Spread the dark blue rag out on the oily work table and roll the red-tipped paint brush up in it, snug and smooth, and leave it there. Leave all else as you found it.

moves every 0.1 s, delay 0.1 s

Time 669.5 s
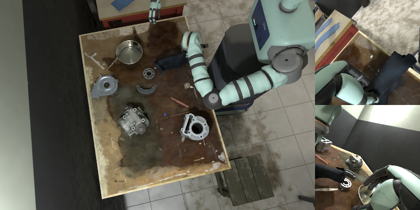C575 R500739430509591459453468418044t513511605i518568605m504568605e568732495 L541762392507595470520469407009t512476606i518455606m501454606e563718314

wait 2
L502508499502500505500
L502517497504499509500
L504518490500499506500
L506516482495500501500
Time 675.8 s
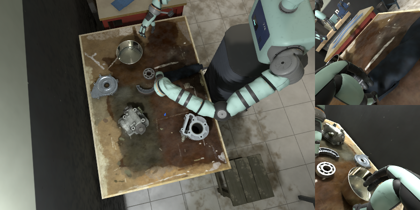C575 R488750415500598481417489445038t513514605i518565605m504564605e561732483 L504776357501600500525500403013t513471602i518448604m503443604e574729305

R494505490505509499500i500499500m500499500 L495479490i500499501m500500501
R494505490504509500500t500501500 L501470489499499501500t500503501
R494504490504508500500t500505499i500496499m500498499 L510470488499496501500t500507501i500494501m500498501
R495505490505508499500t500501500i500499500m500499500 L518472487500491500500
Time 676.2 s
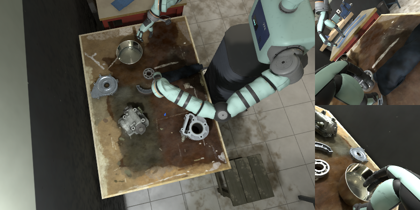C575 R485754411499599487410494456035t513516605i518563605m504563605e558731476 L504766352499600499528499404018t513475604i518446605m503443605e574725299

R496503492504507500500 L520479488501490499500
R499501496t500499500 L512490494
hold
L501499501500500500500
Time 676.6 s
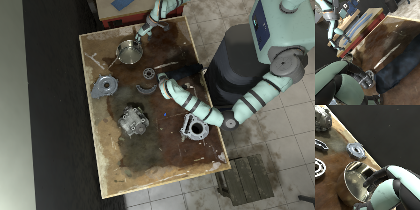C575 R484755408499600491408496462034t513516604i518563605m504563605e556731473 L509760349500600500536500407025t513479604i518441605m503442605e579723292

L501499501
hold
Ri500499500m500499500 L502498500
R498505496502504500500 L510492494500495500500
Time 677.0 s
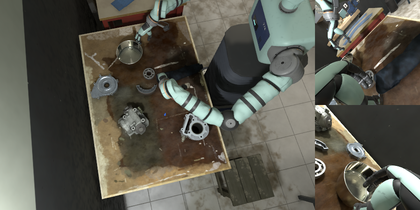C575 R484755409499600491408495462034t513516604i518563605m504563605e556731473 L509761349500600500536500407025t513479604i518441605m503442605e579723292

R494514490504509499500t500501500i500499500 L522485487500489500500
R493518487506511499500 L529481483500486500500
R493519487506511499500i500499500m500499500 L531480482500485500500
R495520491504508500500t500503500i500498500 L531480482500485499500
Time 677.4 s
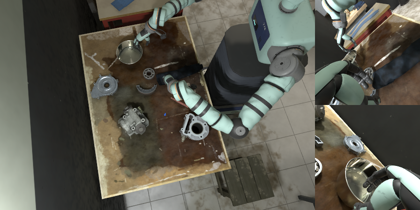C575 R480763404500600498403500476032t513517604i518562605m504562605e555731463 L520754342499600499554500416025t513479604i518441605m503442605e590719280

R497521496t500500501i500499500 L530480483501486499500
R499522500t500502500i500498500m500499500 L530480483501486499500
R500521501t500509498i500493499m500496499 L530480483500485499500
R501514501t500501500i500499500m500499500 L521485488500489499500
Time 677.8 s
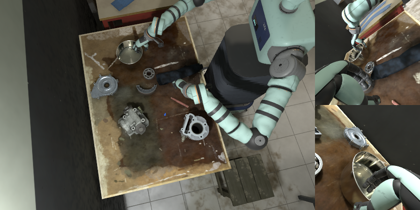C575 R479772403500600500402500479029t513518605i518560605m504561605e555732460 L531746335499600500569501428025t513479604i518441605m503442605e600712272

R501505501 L509493496
L502498500
hold
hold
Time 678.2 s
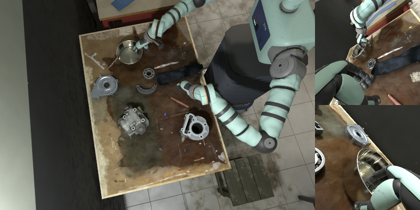C575 R479775403500600500402500478027t513519605i518559605m504560605e556734459 L534744333500600500574500432025t513479604i518441605m503442605e606707268

hold
hold
R501498503 L502498502
R501498503
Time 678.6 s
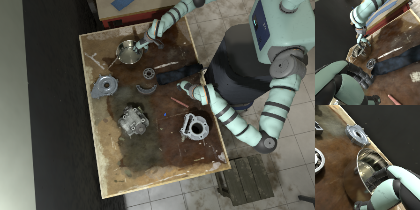C575 R479774403500600500402500478028t513519605i518559605m504560605e556734460 L535744333500600500574500432025t513479604i518441605m503442605e606707268

hold
hold
Rt500505500i500496500m500496500 L501498501
Rt500506500i500495500m500495500
Rt500506500i500495500m500495500
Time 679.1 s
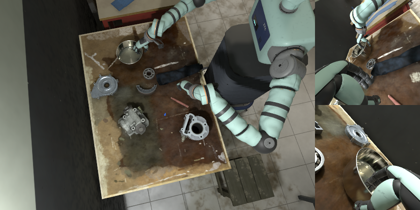C575 R479774403500600500402500478024t513521605i518557605m504558605e556734460 L535744333500600500574500432025t513479604i518441605m503442605e605707268

Rt500505500i500495500m500495500
Rt500505500i500495500m500495500
Rt500505500i500494500m500495500
Rt500505500i500494500m500495500
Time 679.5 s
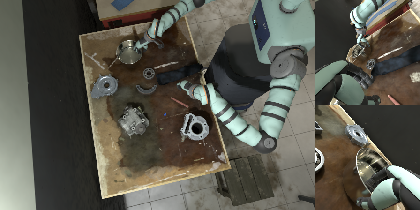C575 R479774403500600500402500478009t513529605i518550606m504551605e556734460 L535744333500600500574500432025t513479604i518441605m503442605e605707268

Rt500506500i500494500m500495500
Rt500506500i500494500m500495500
Rt500506500i500498500m500495500
Rt500508497i500494497m500498498
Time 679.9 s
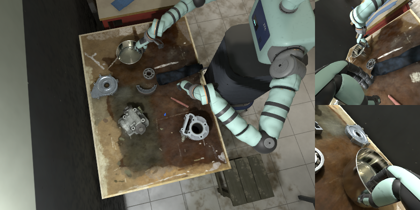C575 R479774403500600500402500478001t513533606i518546607m504546606e556734460 L535744333500600500574500432025t513479604i518441605m503442605e605707268

Rt502517492i499487494m500495496
Rt503527486i498483491m500492495
Rt503529485i498483491
Rm500494497
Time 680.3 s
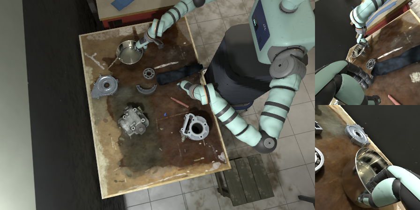C575 R479774403500600500402500479000t513533605i518544606m503545604e556734460 L535744333500600500574500432025t513479604i518441605m503442605e605707268

Rt503527486
hold
hold
R511496503
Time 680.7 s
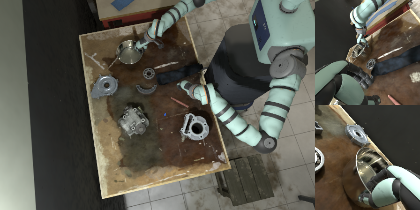C575 R479775403500600500402500478000t513534604i517544606m503545604e556734460 L535744333500600500574500432025t513479604i518441605m503442605e605707268

R521496505
R526497507
R527497508
R527498507
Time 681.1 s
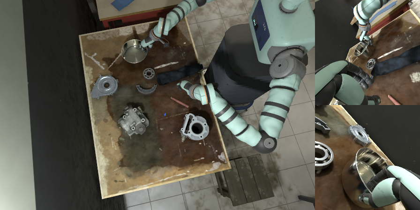C575 R487774405499600500402499478000t513534604i517544606m503546605e559738465 L535744333500600500574500432025t513479604i518441605m503442605e605707268

R525498506
R521499506e508506511
R518500505e506504509
R511500503
